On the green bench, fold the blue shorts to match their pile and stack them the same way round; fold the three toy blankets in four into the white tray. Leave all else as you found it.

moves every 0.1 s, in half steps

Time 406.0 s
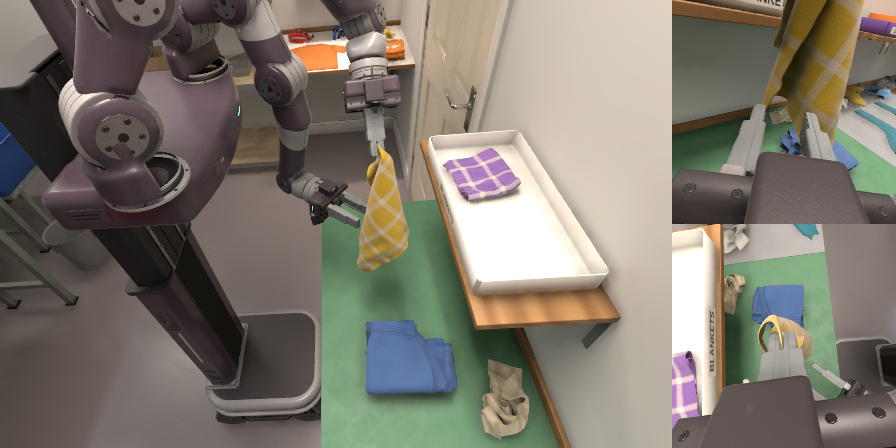C548 R513607386506578437400499490002e469515393 L507659398577504437437500422036e468588432

hold
hold
hold
L507500500500496500500
L516500500500494500500
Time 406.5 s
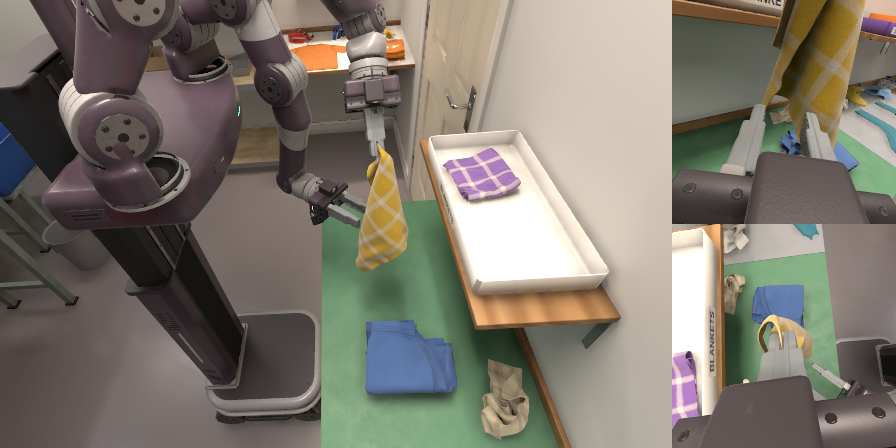C548 R513607386506578437400499490002e469515393 L508659398578504438438500422036e468588431

L518500501500494500500
L520500502501494498500
L520500502500492500500
L518500501500492500500
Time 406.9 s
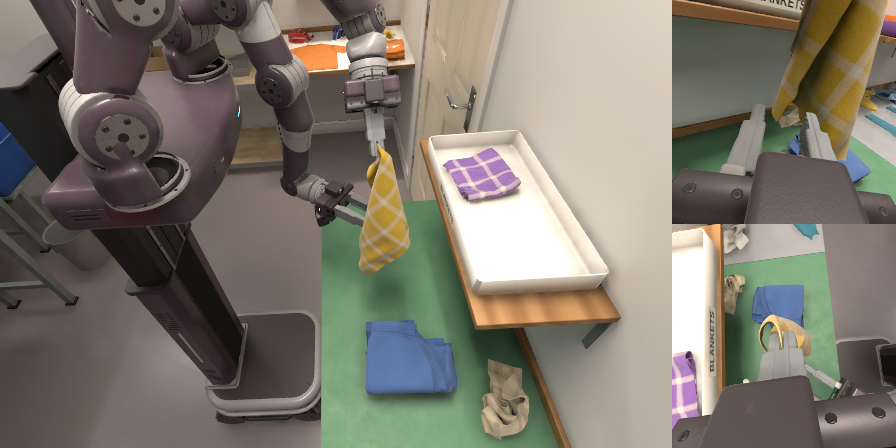C548 R513607386506578437400499490002e469515393 L512659398581503441441500419036e468589431

L509500501
hold
hold
L498498499
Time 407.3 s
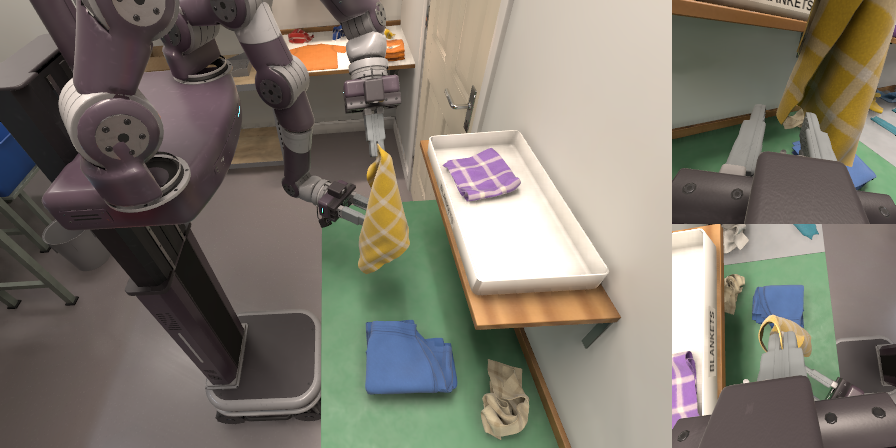C548 R513607386506578437400499490002e469515393 L514659398582503443443501418036e468589430

hold
hold
hold
hold
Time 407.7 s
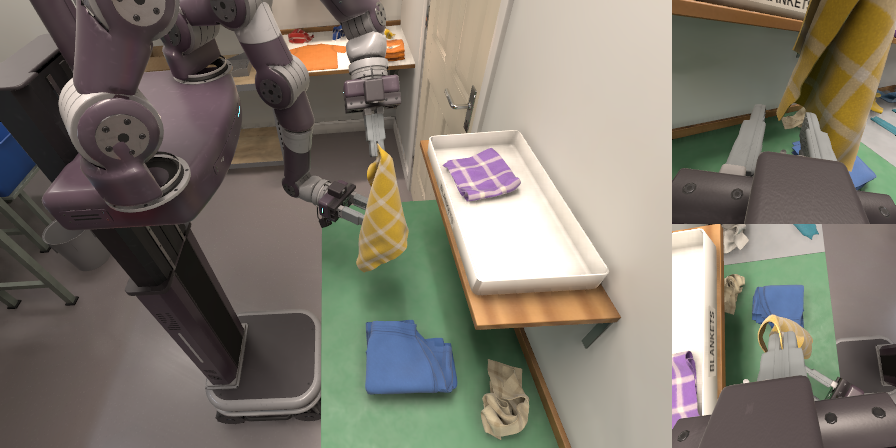C548 R513607386506578437400499490002e469515393 L514659398582503443443500418036e468589430

hold
hold
L509496485
L522496471
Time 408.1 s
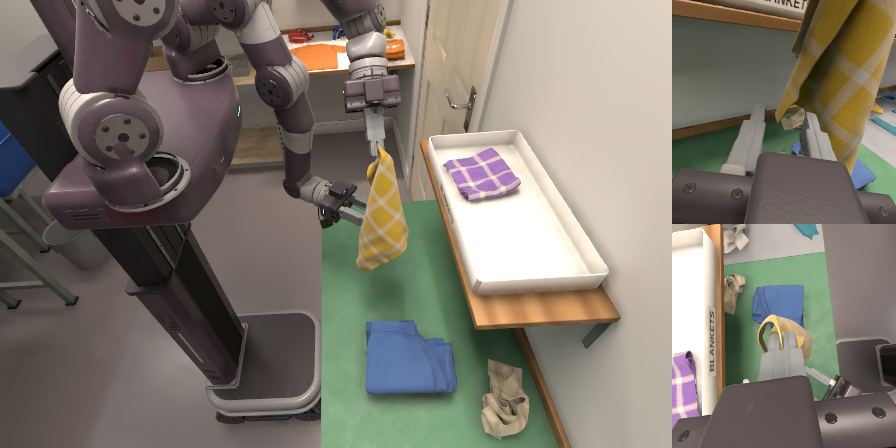C548 R513607386506578437400499490002e469515393 L515659396582503443443500418036e468589429

L531496467
L533498471
L530500476
L526500480
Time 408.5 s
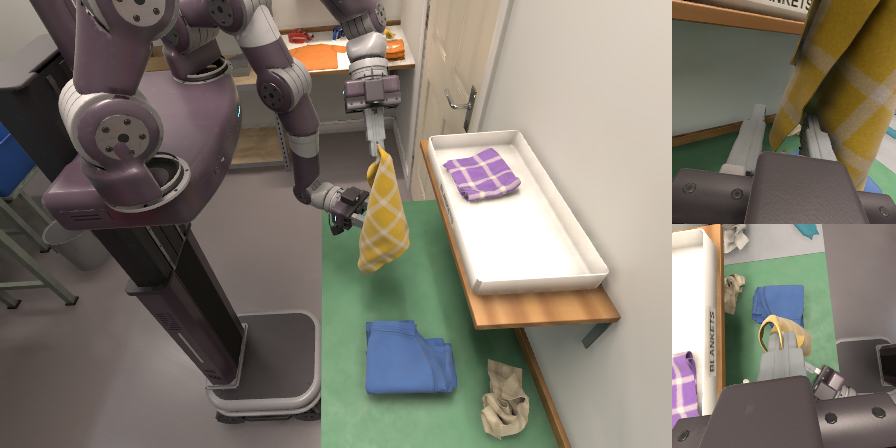C548 R513607386506578437400499490002e469515393 L522659391582503443443501418036e470589426

L514498488
hold
hold
hold
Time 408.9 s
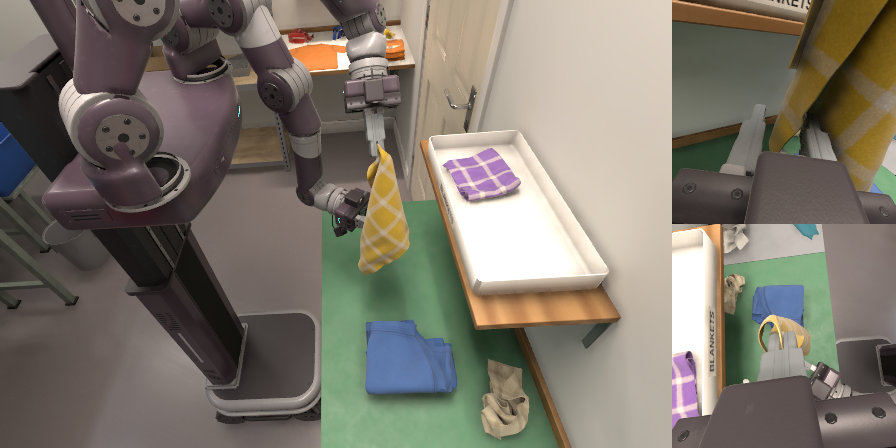C548 R513607386506578437400499490002e469514393 L524659390582503443443501418036e470589426

hold
hold
hold
hold
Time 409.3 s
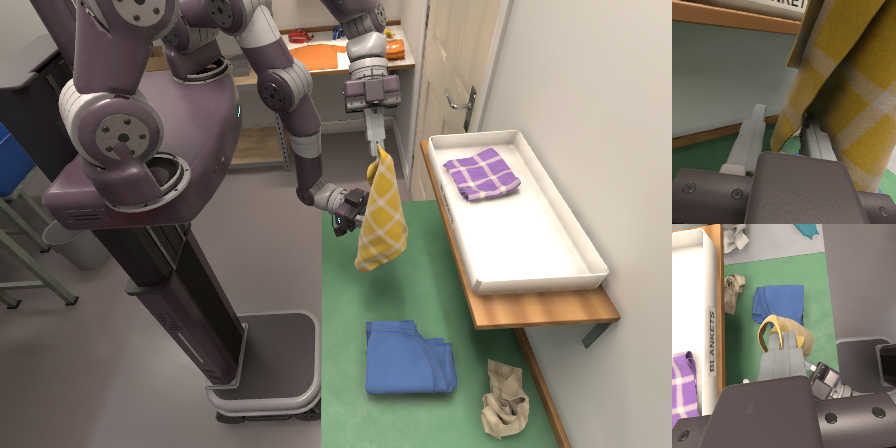C548 R513607386506578437400499490002e469515393 L524659390582503443443501418036e470589426

hold
hold
hold
hold
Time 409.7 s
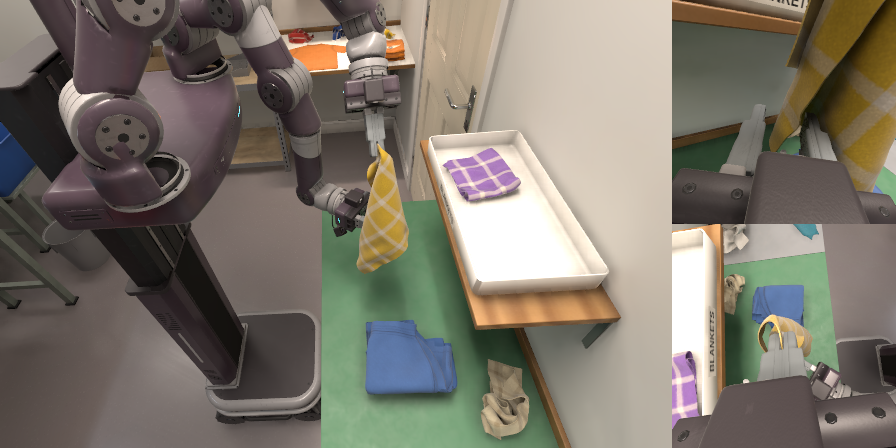C548 R513607386506578437400499490002e469514393 L524659390582503443443501418036e470589426

hold
hold
hold
hold
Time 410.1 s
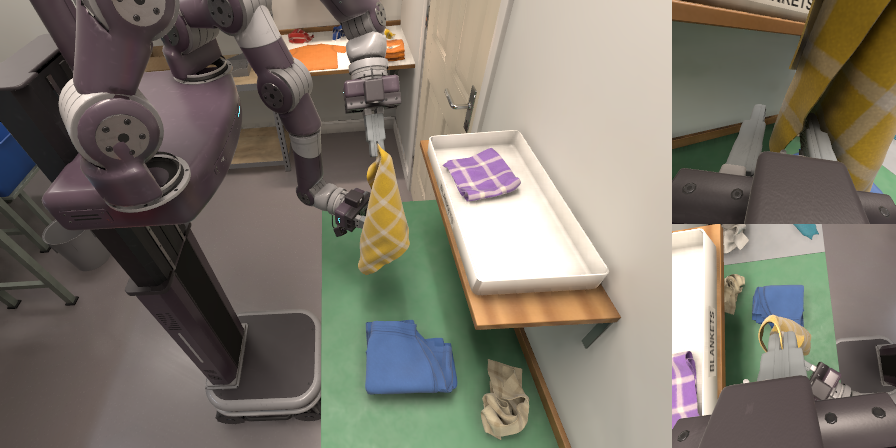C548 R513607386506578437400499490002e469514393 L524659390582503443443501418036e470589426

hold
hold
L495500504500500500492
L493502508500500500482
hold
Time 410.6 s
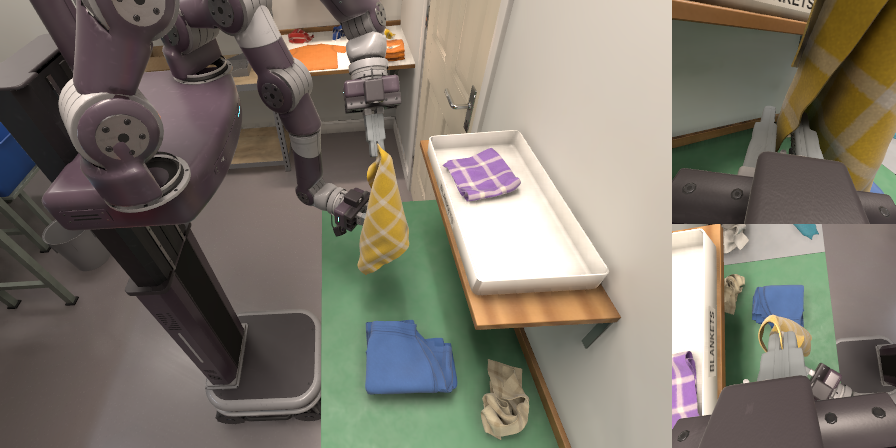C548 R513607386506578437400499490002e469514393 L523660390582504443443501418018e470589426

hold
hold
L500498500500500500491
hold
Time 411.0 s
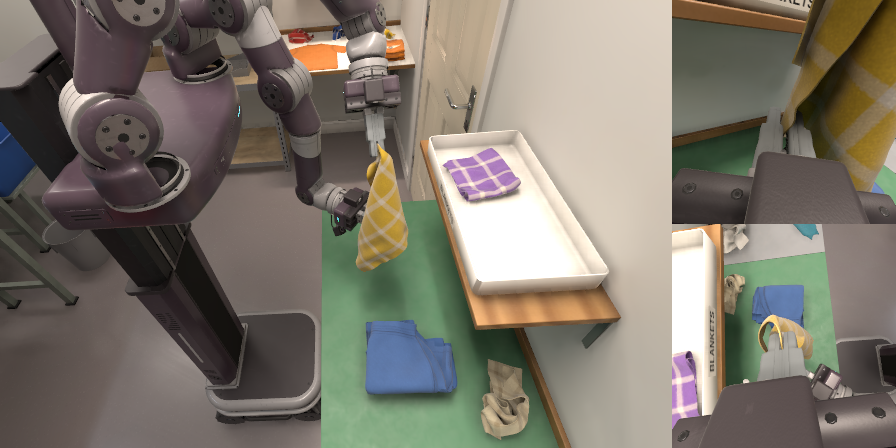C548 R513607386506578437400499490002e469514393 L523660391582504443443500418009e470589426

L497498501500500500497
hold
L497498501500500500503
L498498499
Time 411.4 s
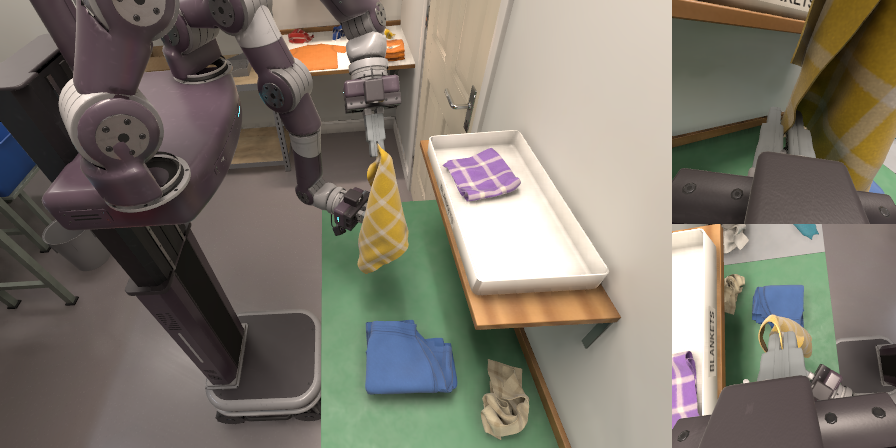C548 R513607386506578437400499490002e469514393 L523660391582504443443500418009e470589426

L498498499500500500495
hold
hold
hold
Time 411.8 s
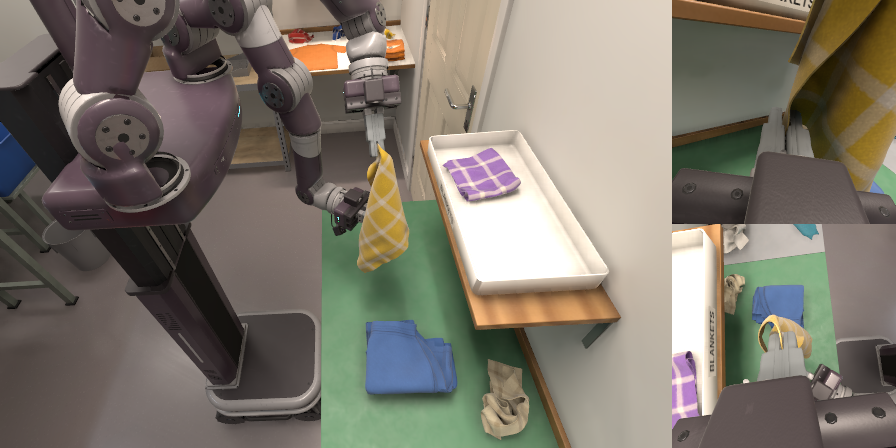C548 R513607386506578437400499490002e469514393 L523660391582504443443500418006e470589426

hold
hold
hold
hold
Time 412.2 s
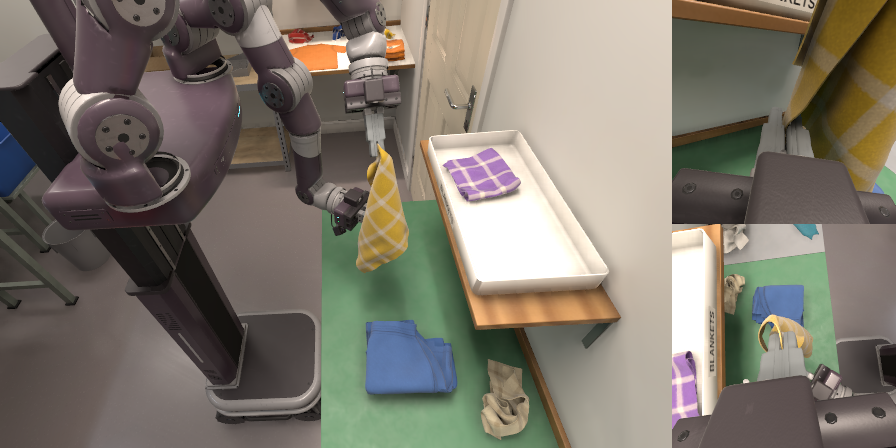C548 R513607386506578437400499490002e469514393 L523660391582504443443500418006e470589426

hold
hold
hold
hold
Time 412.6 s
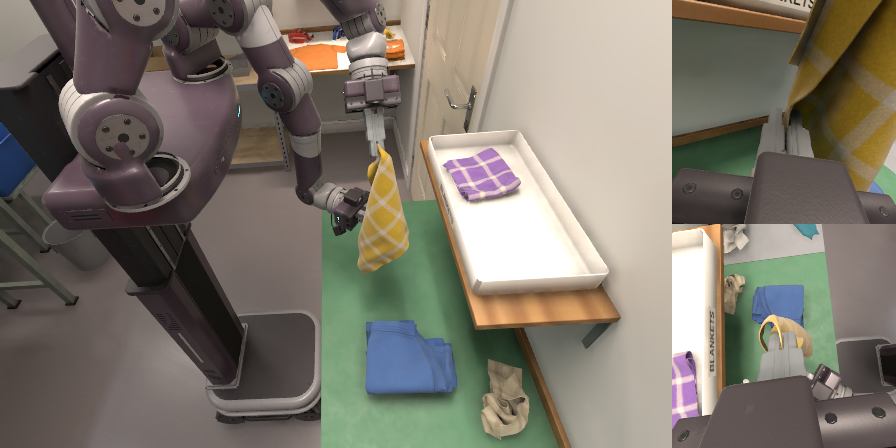C548 R513607386506578437400499490002e469514393 L523660391582504443443500418006e470589426

hold
hold
hold
hold
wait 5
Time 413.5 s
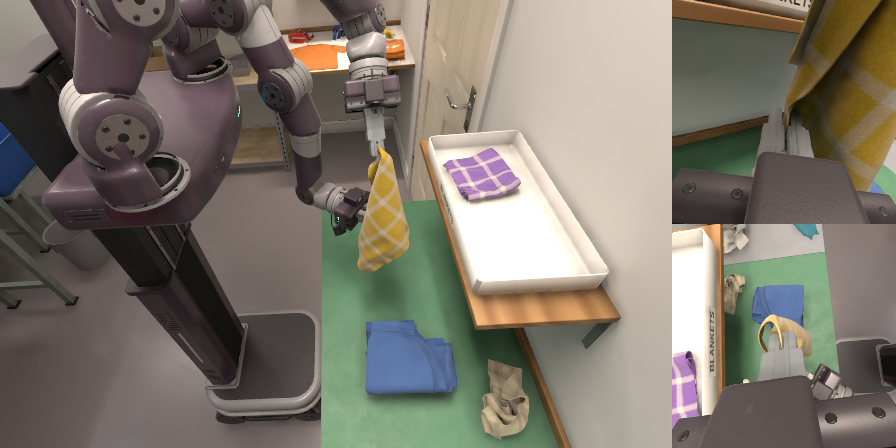C548 R513607386506578437400499490002e469514393 L523660391582504443443500418006e470589426

hold
hold
hold
hold
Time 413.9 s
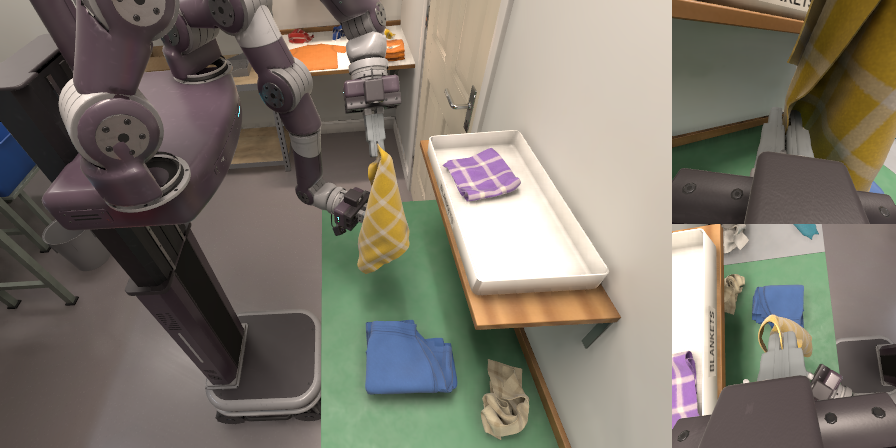C548 R513607386506578437400499490002e469514393 L523660391582504443443500418006e470589426

hold
hold
hold
hold
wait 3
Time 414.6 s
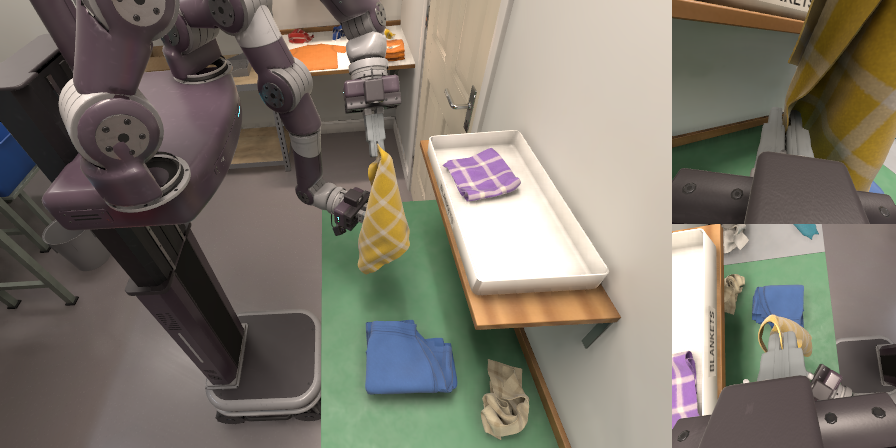C548 R513607386506578437400499490002e469514393 L523660391582504443443500418006e470589426

hold
hold
hold
hold
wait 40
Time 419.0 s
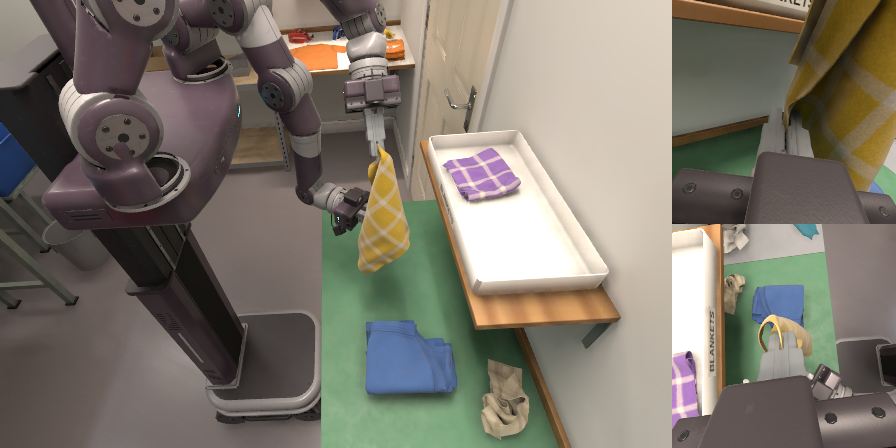C548 R513607386506578437400499490002e469514393 L523660391582504443443500418006e470589426

hold
hold
hold
hold
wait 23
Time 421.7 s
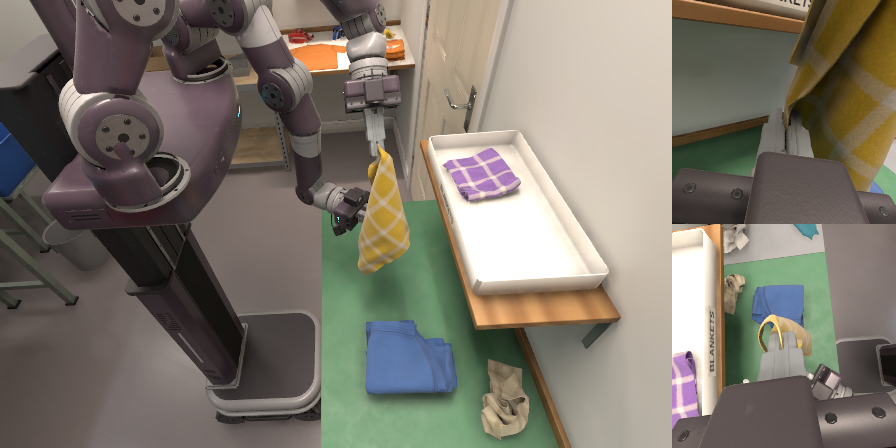C548 R513607386506578437400499490002e469514393 L523660391582504443443500418006e470589426

R506504494501496491500 L464498525513506494500
R513510489501492482500 L433496551525510489500
R512512491503490479500 L428492562530512488500
R509510496504488477500 L445490561532512489500
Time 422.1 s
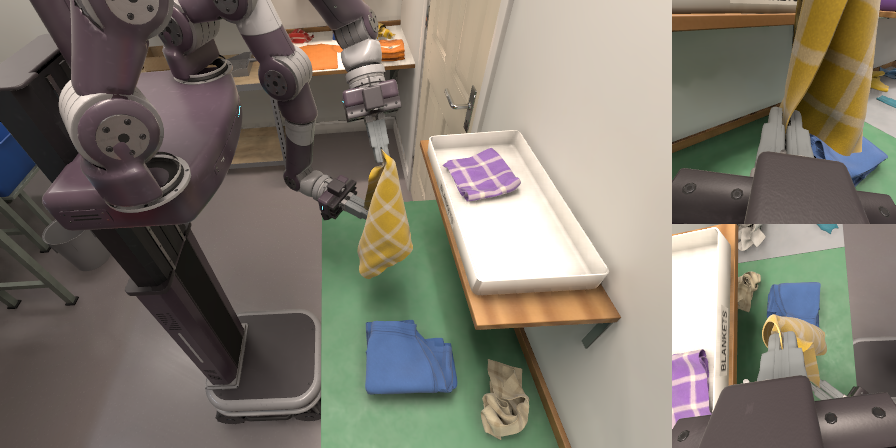C548 R516609384518577439402511485002e468514392 L512659400578509439438517423006e470586433

R507508500505484475500 L461490558534510490500
R508506502508480475500 L472488555533506492500
R507502504511478474500 L480486553535504493500
R504502505511476474500 L484484551535504493500
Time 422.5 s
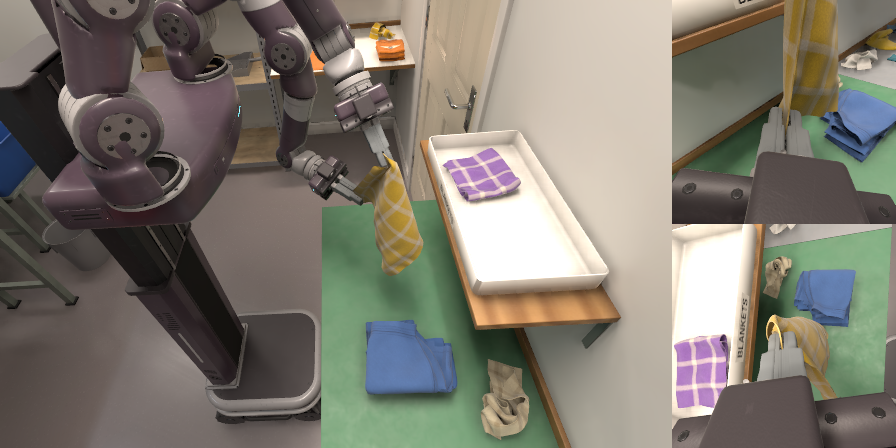C548 R518611385540576448408529473002e463511391 L507656412576520439436538433006e472578445

R501502505511476474500 L486482547535504493500e512456551
R502502504513478475500 L490482545534504494500e516456547
R504502505516478477500e483500485 L493482543531504495500e517458542
R502504504520476482500 L499484541527502497500
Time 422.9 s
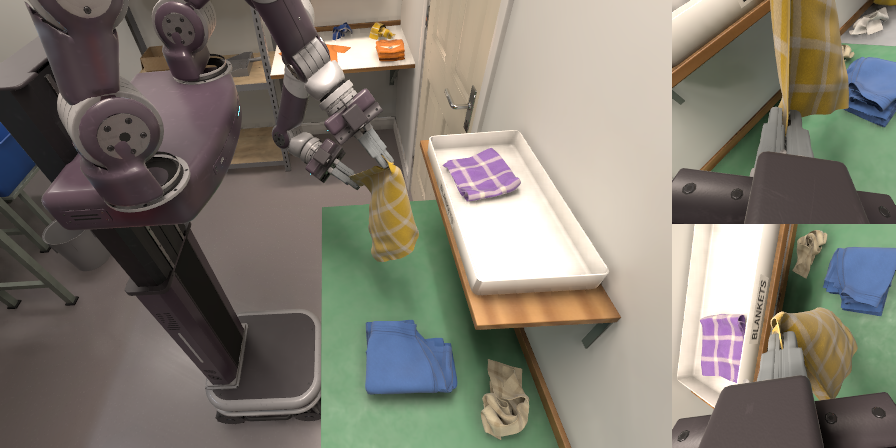C548 R518612387559572464420547462002e458510387 L505652420576530442437554445006e475569454

R501502505523476485500 L499484541526500499500
R498504503523476485500 L498482538526498499500
R498502503523476485500 L497480536526498499500
R497502505524476484500 L500480535525500501500
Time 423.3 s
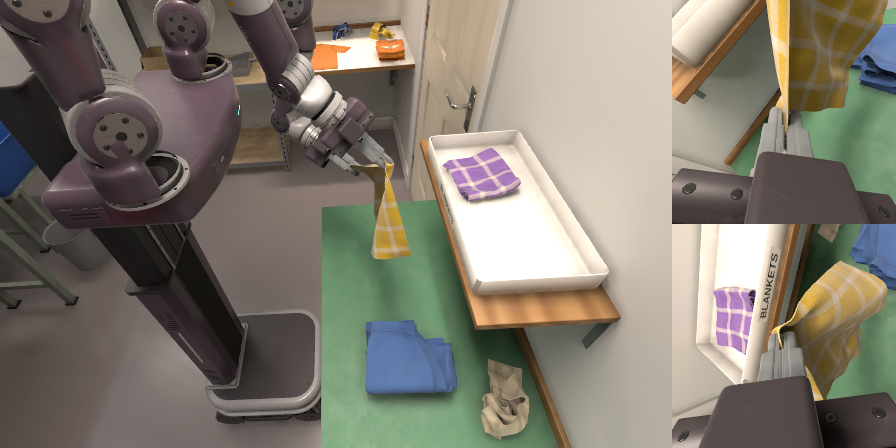C548 R518614389569571488432560458002e453511380 L506649428576539449437564455006e474559459

R498502503524478484500 L502480536525500501500
R500502504523478485500e479520462 L502480536524500498500
R500502507524476491500e489516463 L502480536523498500500
R500502507524476495500e499512467 L503480534524498503500
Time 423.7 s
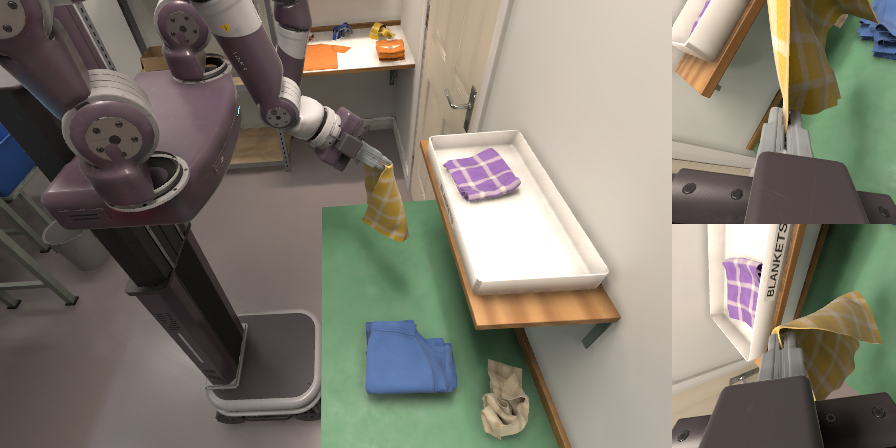C548 R518616391574566512443571459002e449514372 L507645435576548456437570466006e473550463

R500502507525476501500 L503478534523498504500
R498504508526476504500 L505476535521498503500
R498504508525476505500 L505476535521498503500
R497502510525476505500 L506476534521496503500
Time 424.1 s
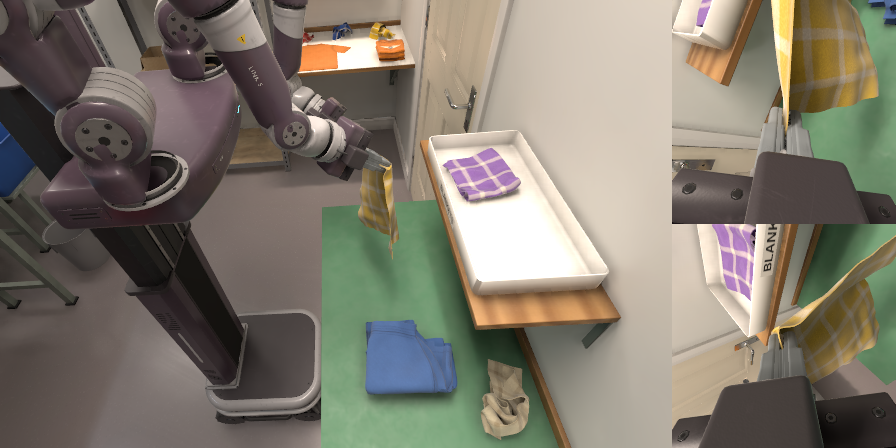C548 R517617393567565536447576463002e451516366 L508640442575555465436573476006e470540464

R498502511525476505500 L507474532521496503500
R497504512526476506500 L507474532521498503500
R497502512526476506500 L508476530521498503500
R496502511526476506500 L507478527520498505500
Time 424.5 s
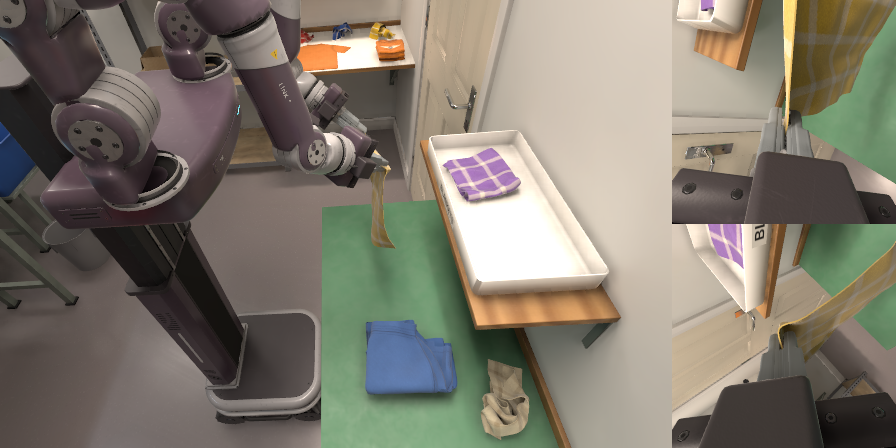C548 R516619396557561556448579467002e459519361 L510636448574561474434574485006e467531463

R494502510523476509500 L505478526518496506500
R494504510520476514500 L504478525517496507500
R495504513518476520500 L505478524515494506500
R495504513517478522500 L506480522514494508500
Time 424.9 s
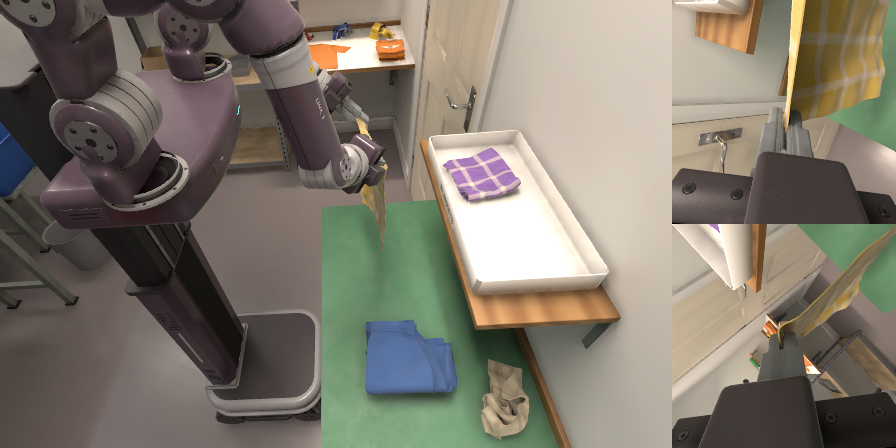C548 R515620399539556573445578470002e468523357 L511632453572567483431572492006e464523462

R495502513516478521500 L504482521514496508500
R494502515517478519500 L502480520514496508500
R493502517518476520500 L502480520514494508500
R493502517517476522500 L502480520514494508500
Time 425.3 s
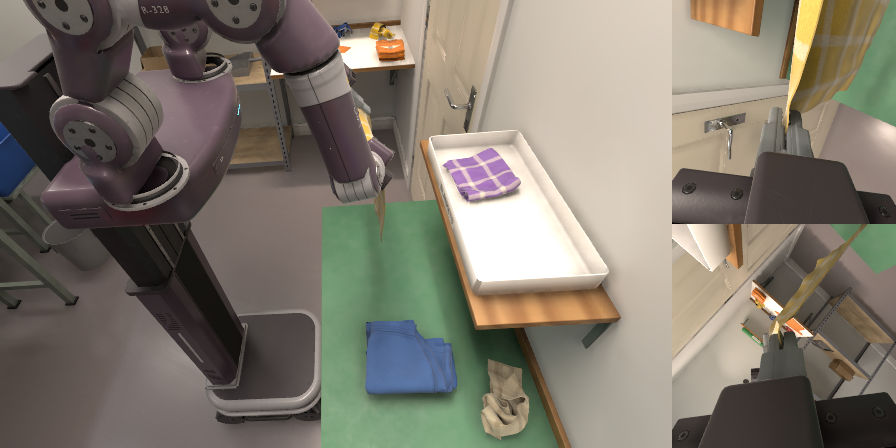C548 R513621402518552584438572469002e477527355 L512628458568573493427568496006e461517460

R493504517516478521500 L501484517514496508500
R493504517514480520500 L502484515512496507500
R494500510511486513500 L501488510507496504500
hold
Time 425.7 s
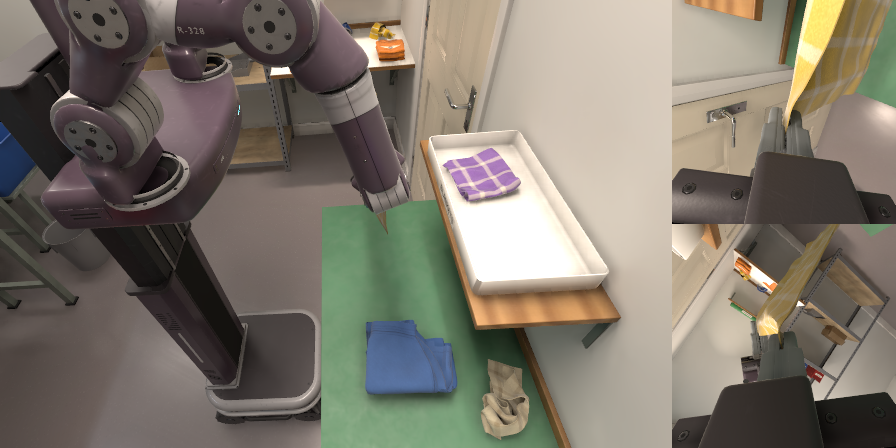C548 R512622405498544590433566466002e484534354 L513625461564577501424564499006e458514458

hold
hold
hold
hold
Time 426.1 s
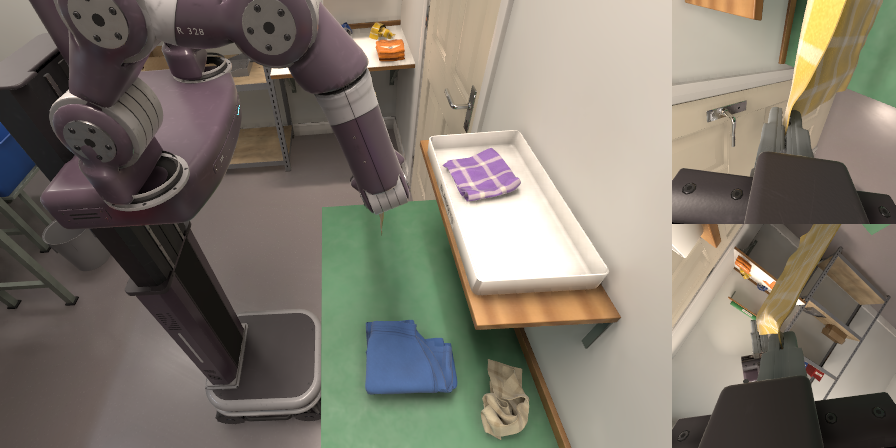C548 R512622405499544590433567466002e484534354 L513625461565576501424565499006e458514458

hold
hold
hold
hold
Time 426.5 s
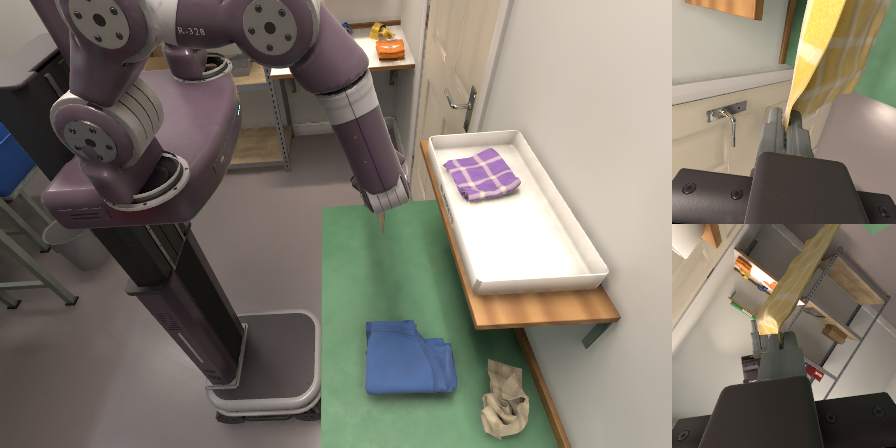C548 R512622405499544590433567466002e484534354 L513625461565576501424565499006e458514458

hold
hold
hold
hold
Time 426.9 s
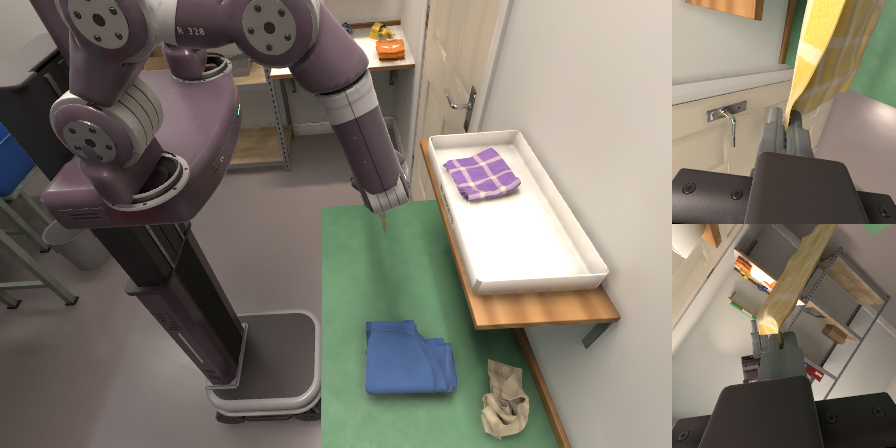C548 R512622405499544590433567466002e484534354 L513625461565576501424565499006e458514458

hold
hold
hold
hold
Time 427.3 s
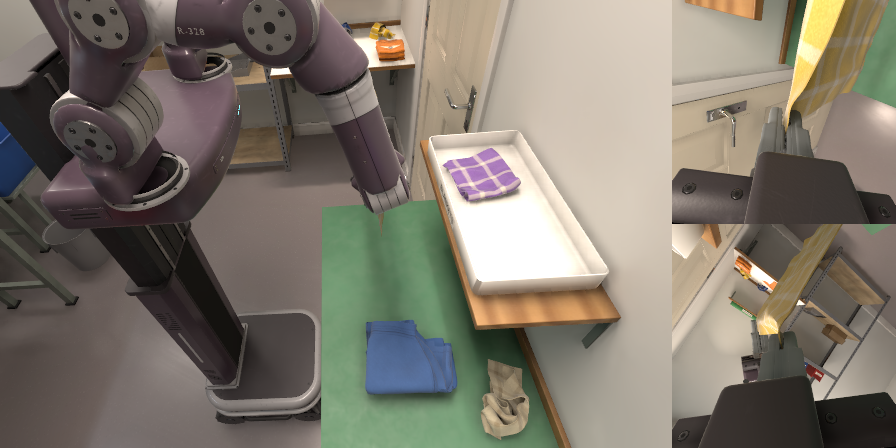C548 R512622405499544590433567466002e484534354 L513625461565576501424565499006e458514458

hold
hold
hold
hold
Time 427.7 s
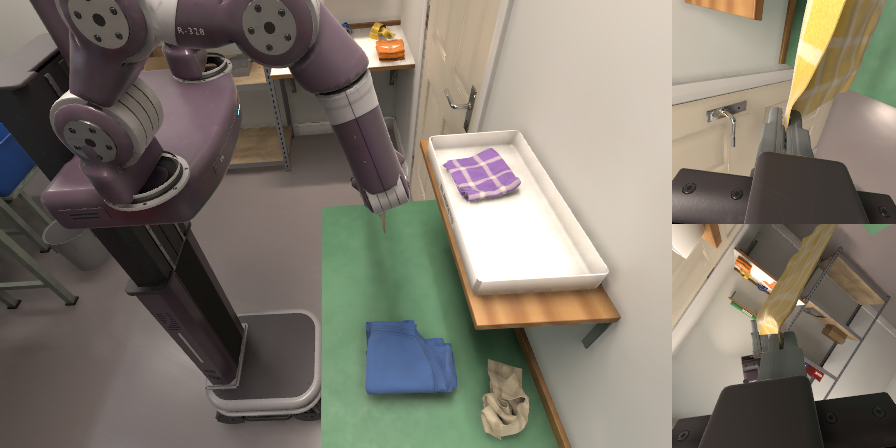C548 R512622405499544590433567466002e484534354 L513625461565576501424565499006e458514458

hold
hold
hold
hold
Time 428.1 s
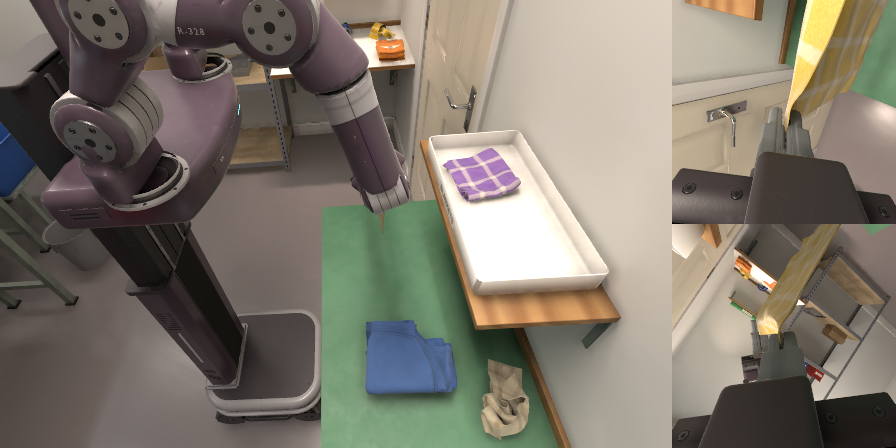C548 R512622405499544590433567466002e484534354 L513625461565576501424565499006e458514458

hold
hold
hold
hold
hold
